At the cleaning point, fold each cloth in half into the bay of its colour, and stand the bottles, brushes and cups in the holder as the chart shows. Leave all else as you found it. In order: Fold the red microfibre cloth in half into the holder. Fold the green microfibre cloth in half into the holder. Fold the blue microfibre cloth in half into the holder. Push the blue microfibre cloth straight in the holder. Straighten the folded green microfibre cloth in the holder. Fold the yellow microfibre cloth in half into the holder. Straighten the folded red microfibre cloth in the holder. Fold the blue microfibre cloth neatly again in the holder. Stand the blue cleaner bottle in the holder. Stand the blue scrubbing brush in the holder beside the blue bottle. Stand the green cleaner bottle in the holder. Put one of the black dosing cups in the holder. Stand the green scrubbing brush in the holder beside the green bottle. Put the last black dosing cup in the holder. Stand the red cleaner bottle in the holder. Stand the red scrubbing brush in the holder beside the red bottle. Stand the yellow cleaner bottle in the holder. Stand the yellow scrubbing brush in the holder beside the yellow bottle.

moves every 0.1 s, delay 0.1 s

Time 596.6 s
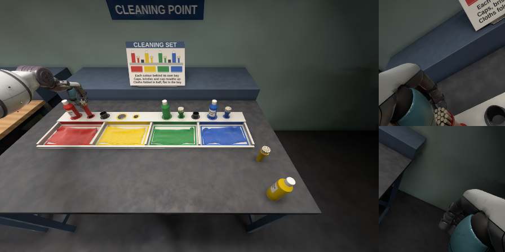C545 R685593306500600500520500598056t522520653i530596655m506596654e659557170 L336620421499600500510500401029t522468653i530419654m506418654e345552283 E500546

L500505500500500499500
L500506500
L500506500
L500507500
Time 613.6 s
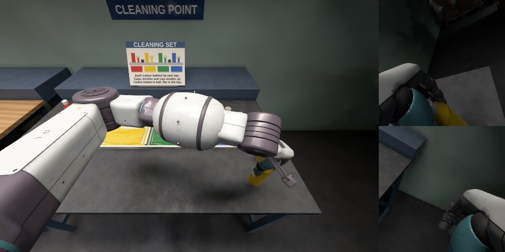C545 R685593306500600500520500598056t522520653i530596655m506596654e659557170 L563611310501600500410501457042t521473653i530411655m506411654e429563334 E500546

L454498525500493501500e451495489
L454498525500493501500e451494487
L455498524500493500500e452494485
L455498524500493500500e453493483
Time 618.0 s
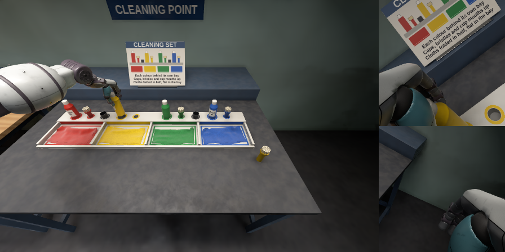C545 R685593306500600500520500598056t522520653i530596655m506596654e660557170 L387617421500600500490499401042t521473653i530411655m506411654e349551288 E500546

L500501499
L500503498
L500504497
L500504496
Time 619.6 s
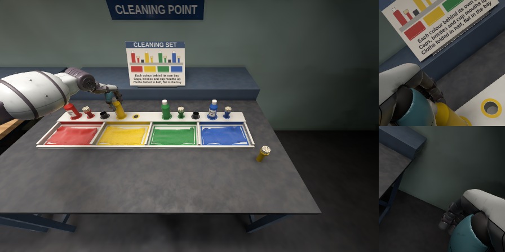C545 R685593306500600500520500598056t522520653i530596655m506596654e659557170 L387624420499600500490500401042t521474653i530412654m506412654e348554287 E500546

L501506499
L500506500
L500505500
L500505500500500499500
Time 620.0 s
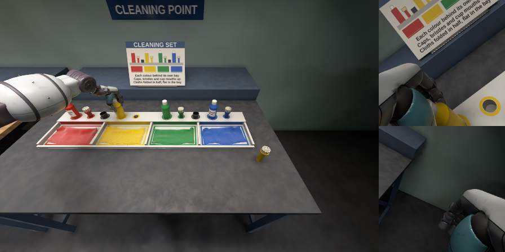C545 R685593306500600500520500598056t522520653i530596655m506596654e659557170 L387627420499600500490500401042t521474653i530412654m506412654e349555287 E500546

L501505500
L500505500
L500505500
L500499500
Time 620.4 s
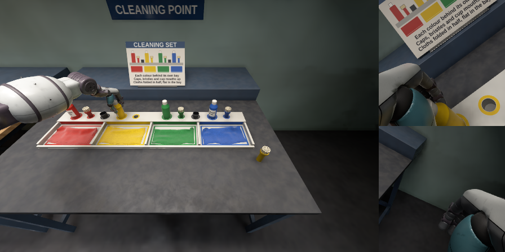C545 R685593306500600500520500598056t522520653i530596655m506596654e659557170 L387629420500600500490500401042t521474653i530412654m506412654e349556287 E500546

hold
hold
hold
hold
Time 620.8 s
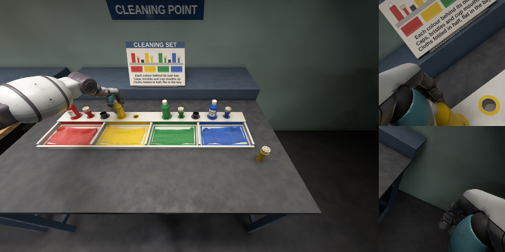C545 R685593306500600500520500598056t522520653i530596655m506596654e659557170 L387629420500600500490500401042t521474653i530412654m506412654e349556287 E500546

hold
Lt501485497i499510498m500505499
L500500500t501493499i500505499m500502499
Lt500501500i501500500m500500499
L500500499i500499500m500499500
hold
Lt500501500i499499500m500499500
Li500499500m500498500
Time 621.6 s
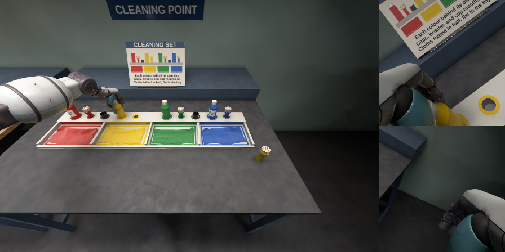C545 R685593306500600500520500598056t522520653i530596655m506596654e659557170 L387629420500600500490500401046t521476653i530410654m506410654e349556287 E500546

Lt500505500i500494500m500494500
Lt500508500i500490500m500490500
Li500490500
Li500495500m500495500
hold
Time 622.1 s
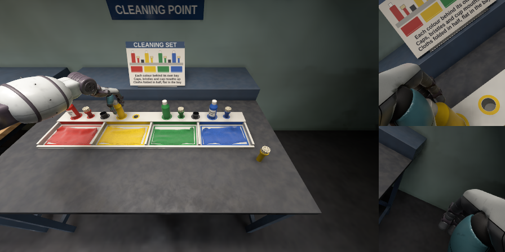C545 R685593306500600500520500598056t522520653i530596655m506596654e659557170 L387629420500600500490500401061t521483653i530401655m506401654e349556287 E500546

hold
hold
L500490500
L500479501
L500464501
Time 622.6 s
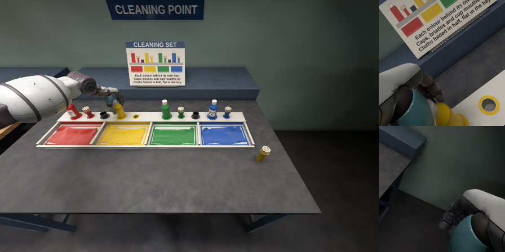C545 R685593306500600500520500598056t522520653i530596655m506596654e659557170 L387627420500600500490500401064t521484653i530400655m506400654e349556287 E500546

L501457499
L506456496500501500500e495482496
L512463491
L521474485500503501500
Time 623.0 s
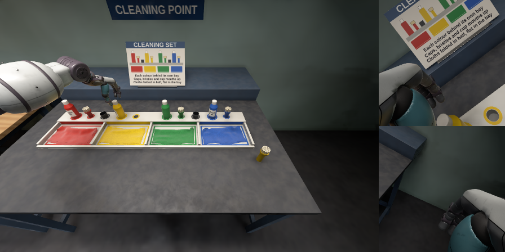C545 R685593306500600500520500598056t522520653i530596655m506596654e659557170 L388611419500600500489500401064t521484653i530400655m506400654e347551286 E500546

L529481480500506500500
L536490476499507500500
L539494474499507500500
L543498474499507500500e498498497
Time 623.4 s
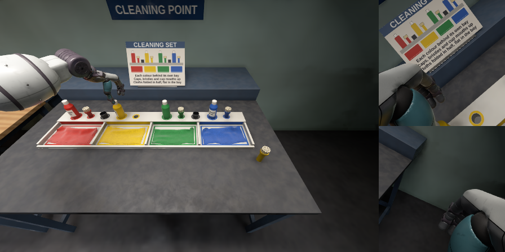C545 R685593306500600500520500598056t522520653i530596655m506596654e659557170 L400604411499600500482500402064t521484653i530400655m506400654e345548283 E500546

L544499477500506499500e499498499
L545500479500506499500e502499503
L546502480499506500500e504502506
L546500480499506500500e506500509
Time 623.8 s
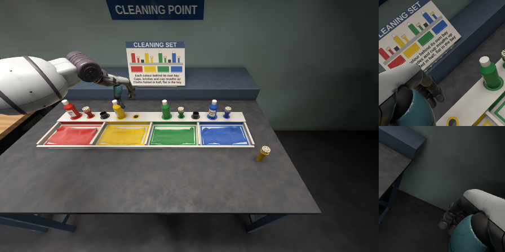C545 R685593306500600500520500598056t522520653i530596655m506596654e659557170 L418604401500600501474500404064t521484653i530400655m506400654e344548282 E500546

L547502480499506499500
L546501480500506499500
L546502480500507500500
L546502480500506500500
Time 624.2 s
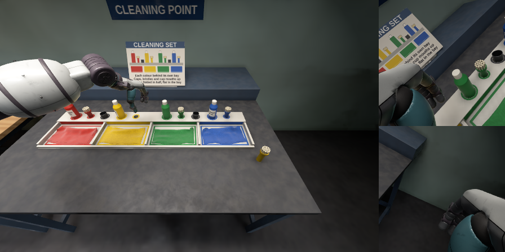C545 R685593306500600500520500598056t522520653i530596655m506596654e659557170 L437604393500600500466500406064t521484653i530400655m506400654e347549286 E500546

L546502480499506500500e511501515
L546502481499506499500e512500516
L547501482500506499500
L547502482500506500500
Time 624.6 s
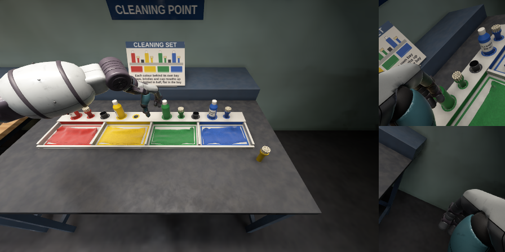C545 R685593306500600500520500598056t522520653i530596655m506596654e659557170 L455605385500600500458500409064t521484653i530400655m506400654e351550292 E500546

L547502483500507500500
L547503485499507500500e521504522
L548504485499506500500e522503523
L548503485500506500500e524503523
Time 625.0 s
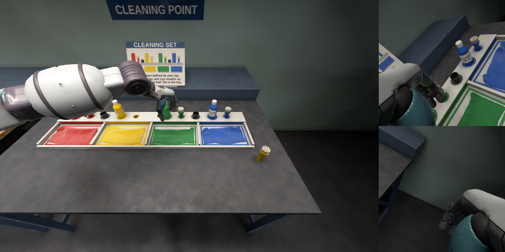C545 R685593306500600500520500598056t522520653i530596655m506596654e659557170 L474606379500600500450500413064t521484653i530400655m506400654e359552300 E500546

L548503485500506500500e525505523
L548502485500506499500e527505523
L548503485500506499500e529506523
L548503485500506500500e529506522
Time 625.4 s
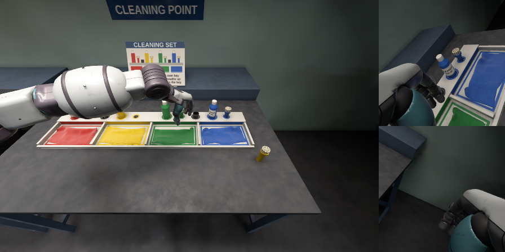C545 R685593306500600500520500598056t522520653i530596655m506596654e659557170 L493607372500600500443500418064t521484653i530400655m506400654e369553309 E500546

L548502485500507500500t500499500i500501500e532504522
L548504485500507500500e533505521
L548503485500506499500e534505520
L548503485500506499500e536504520
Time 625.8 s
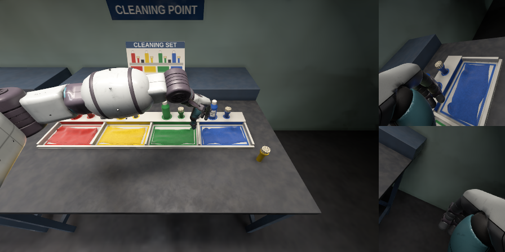C545 R685593306500600500520500598056t522520653i530596655m506596654e659557170 L513609366499600500436499423063t521484653i530400655m506400654e382555318 E500546

L547502485500506500500m500501500
L548502485500506500500
L548502485500506500500
L548504485500506499500e540505515
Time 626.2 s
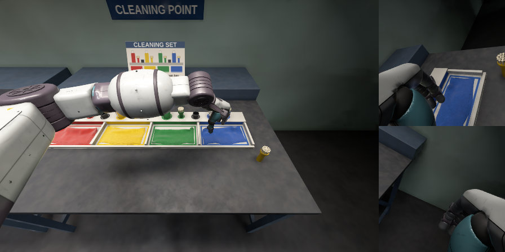C545 R685593306500600500520500598056t522520653i530596655m506596654e659557170 L532609360500600499430499429062t521483653i530400655m506401654e397557326 E500546

L547503485501506499500m500499500e540503513
L547503484501506499500i500501500m500500501e541503512
L548503485500506500500e542503511
L548505485500506500500m500501500e543505509
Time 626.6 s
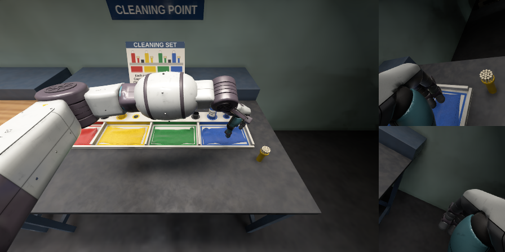C545 R685593306500600500520500598056t522520653i530596655m506596654e659557170 L551611354500600500424500435062t521483653i530401655m506400655e414558331 E500546

L548504486500506500500t500499500e543504507
L547506485500506499500e543506505
L547508485500505499500e543507504
L547509485501504499500e544507502
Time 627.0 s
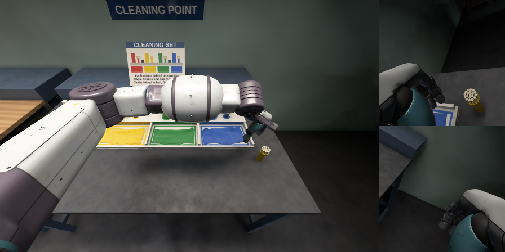C545 R685594306500600500520500598056t522520653i530596655m506596654e659557170 L570613348499600499419499442061t521483653i530401655m506401654e432560334 E500546

L546509486501504499500e543506500
L538508488
L527506491500502500500
L514503496
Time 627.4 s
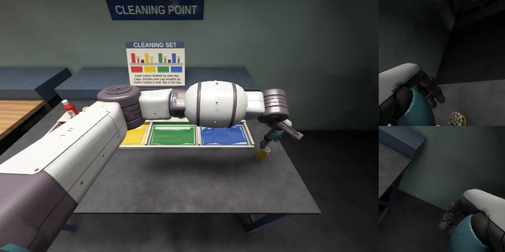C545 R685594306500600500520500598056t522520653i530596655m506596654e659557170 L587617343499600500416499445061t521483653i530401655m506401654e448563335 E500546

hold
hold
hold
hold
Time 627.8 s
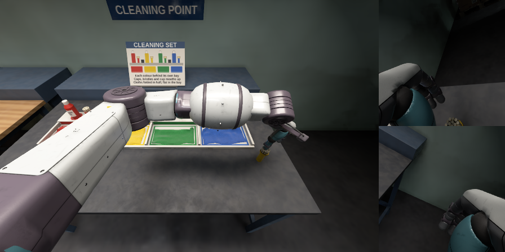C545 R685593306500600500520500598056t522520653i530596655m506596654e660557170 L589617342499600500416499446061t521483653i530401655m506401654e453563334 E500546

L500501500
L500503500
L500505501500500499500
L500506502
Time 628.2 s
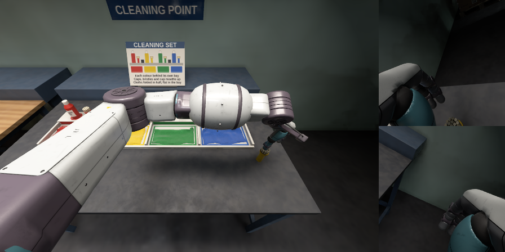C545 R685594306500600500520500598056t522520653i530596655m506596654e659557170 L589618342500600500416499446061t521483653i530401655m506401654e452564334 E500546

L500507501
L500506501
L500506500501500500500
L500506501
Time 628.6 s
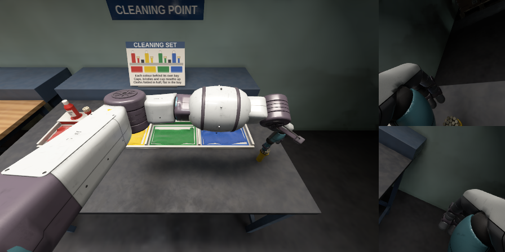C545 R685593306500600500520500598056t522520653i530596655m506596654e659557170 L589620343500600500416500446061t521483653i530401655m506401654e452566334 E500546

L500506500
L500506501
L500506501
L500507501
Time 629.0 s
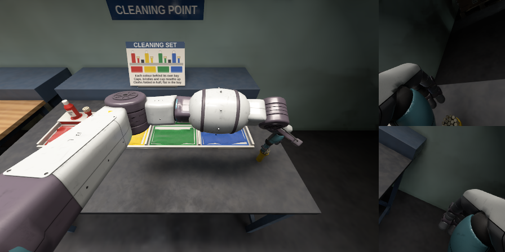C545 R685593306500600500520500598056t522520653i530596655m506596654e659557170 L589623343500600501416501446061t521483653i530401655m506401654e452567334 E500546

L500507500
L500506500e500501500
L500506500
L501505501
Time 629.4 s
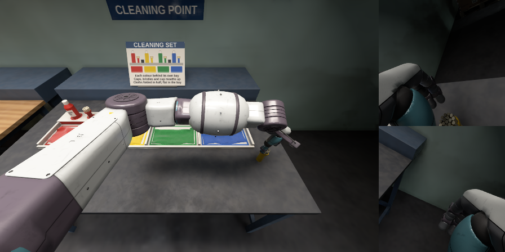C545 R685593306500600500520500598056t522520653i530596655m506596654e659557170 L589625343500600501416500446061t521483653i530401655m506401654e452568333 E500546

L501506500
L500506500
L500507500
L500506500
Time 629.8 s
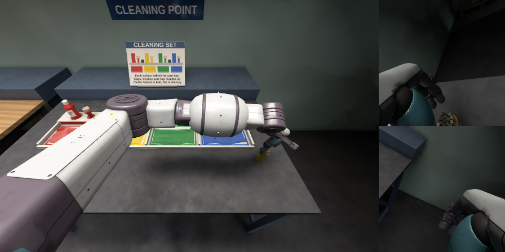C545 R685593306500600500520500598056t522520653i530596655m506596654e659557170 L590628343500600500416500446061t521483653i530401655m506401654e452569333 E500546

L500506500
L500506500
L500507500
L500506500
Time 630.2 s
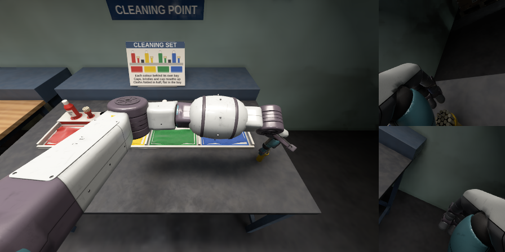C545 R685593306500600500520500598056t522520653i530596655m506596654e659557170 L590630343500600501416501446061t521483653i530401655m506401654e452571332 E500546

L500506500
L500506500
hold
L500502500
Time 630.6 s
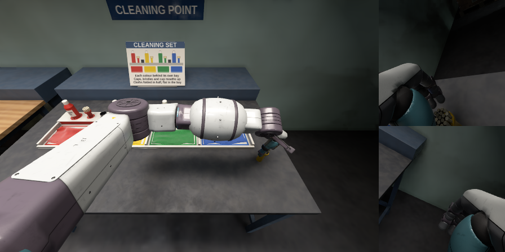C545 R685593306500600500520500598056t522520653i530596655m506596654e659557170 L590633343500600500416500446061t521483653i530401655m506401654e452572332 E500546

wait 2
Lt500497500i500503500m500503500
Lt500494500i500507500m500506500
Lt500490500i500510500m500509500
Lt500489500i500511500m500511500
Lt500490500i500511500m500511500
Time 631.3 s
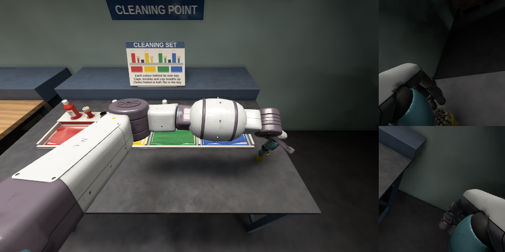C545 R685593306500600500520500598056t522520653i530596655m506596654e659557170 L590633343500600501416501446050t521478653i530407655m506407654e452573332 E500546

Lt500490500i500507500m500511500
Lt500496500i500505500m500505500
Lt500501500i500501500m499500500
Lt501496499i500504499m500500499
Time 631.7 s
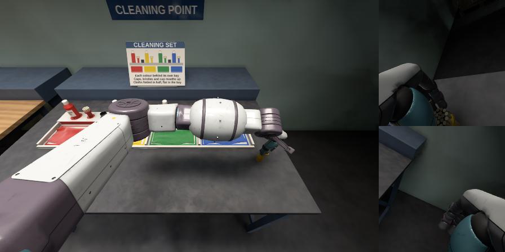C545 R685593306500600500520500598056t522520653i530596655m506596654e659557170 L590633343500600501416501446031t521469654i530417655m506418655e452573332 E500546

Lt501491497i500506498m500502498
Lt501489497i500507498m500503499
Lt500494498i500504499m500502499
Lt500493499i500505499m500503500
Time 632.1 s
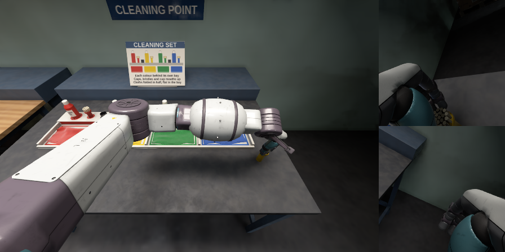C545 R685593306500600500520500598056t522520653i530596655m506596654e659557170 L590633343500600501416501446029t521468653i530418654m506417654e452573332 E500546

Lt501493499
hold
hold
L499490500e499491503
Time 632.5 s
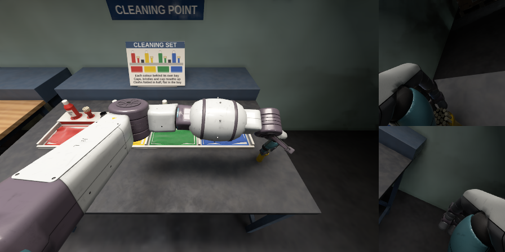C545 R685593306500600500520500598056t522520653i530596655m506596654e659557170 L590633343500600501416501446030t521468653i530418654m506418654e452573332 E500546

L498479501e497485505
L491468503499499500500e491481506
L482465503499498500500e483481505
L473465506499497500500e474481505
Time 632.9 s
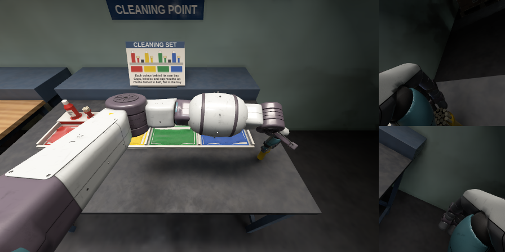C545 R685593306500600500520500598056t522520653i530596655m506596654e659557170 L588626343500600500416500446030t521468653i530418654m506418655e451568333 E500546

L466470508500495500500e469483503
L459479510500494500500t501491499i500506499m500503499e464488501
L456483512500493501500t501490498i500507499m500504499e460490499
L453490513499493501500t501489498e458494497
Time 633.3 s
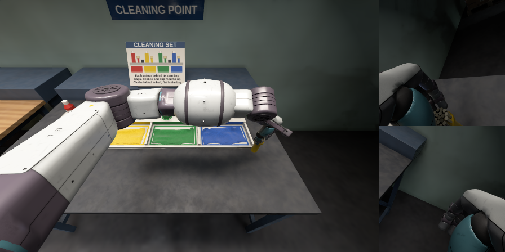C545 R685593306500600500520500598056t522520653i530596655m506596654e659557170 L576614347501600501420501441029t521468653i530418654m506418655e438562335 E500546

L452494514499493501500i499508498e457495495
L451497515499493500500e456496493
L452498515500493500500e457497491
L451499514500493501500t501493499i500505499m501502499e458497489
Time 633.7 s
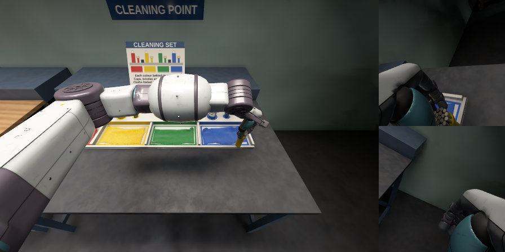C545 R685593306500600500520500598056t522520653i530596655m506596654e659557170 L556611352501600500426501433029t521468653i530419655m505418655e421560333 E500546

L451499514500493501500e459497488
L451499515499493501500e459497486
L452499515499494500500t501492498e459497485
L451498515500493500500e460495483
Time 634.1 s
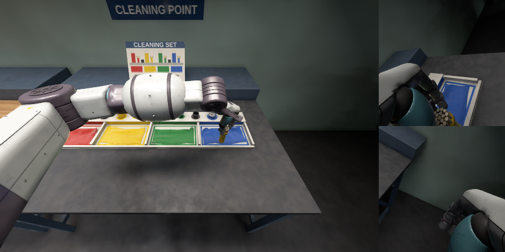C545 R685593306500600500520500598056t522520653i530596655m506596654e659557170 L537610358501600500433500426029t521468653i530419655m506418654e404559328 E500546

L451500514500493501500e460497482
L451498514500493501500e463495481
L452499514499493501500e464494481
L452498515500493500500
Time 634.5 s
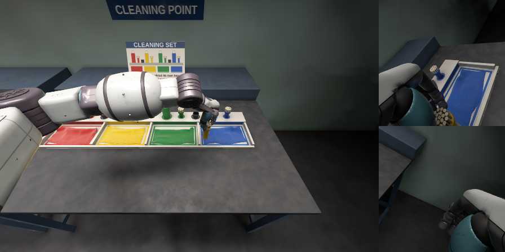C545 R685593306500600500520500598056t522520653i530596655m506596654e659557170 L517610364501600500440500420029t521468653i530419655m506418654e388558321 E500546

L451498515500493500500
L451498515500493500500
L451499514500493501500e469493477
L451499514500493501500e471492477
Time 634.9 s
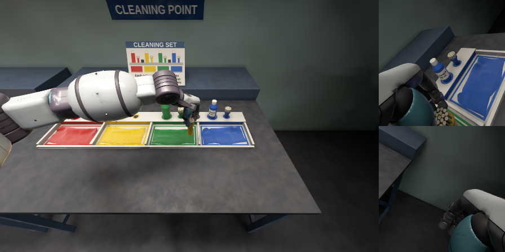C545 R685593306500600500520500598056t522520653i530596655m506596654e659557170 L498609370501600500448501415029t521468653i530419655m506418654e373556312 E500546

L451498514500493501500e472493477
L451499514499493500500e473495476
L452499515500493500500e476495477
L452498517500493500500e478494477
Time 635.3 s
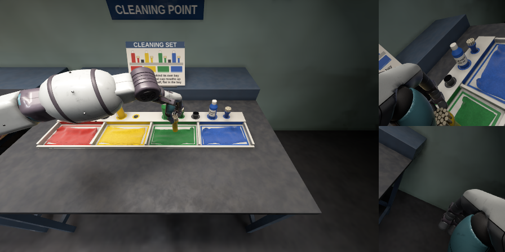C545 R685593306500600500520500598056t522520653i530596655m506596654e659557170 L478608375500600500457500410029t521468653i530419655m506418654e362554303 E500546

L453500517500493501500e480495479
L454500520500493501500
L456502523500493501500
L457502526500494500500
